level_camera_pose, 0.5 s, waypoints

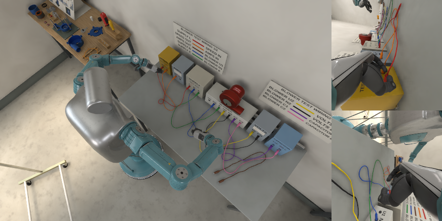R 99 1219 399, 20 77 61, -95 0 32, 13, tips 18 27 107, 18 67 108, 6 43 74. L -184 1308 954, 52 78 35, -71 16 69, 8, tips 21 -30 107, 18 -61 106, 6 -45 63. Base. Camera 1358, -10 91 41, 99 11 0
R525805350520577561405500532013t500500500i500500500m500500500 L454827488552578535429516569008t500500500i500500500m500500500 B500500500

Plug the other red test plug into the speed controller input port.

Lt497500500i500498500m500501510
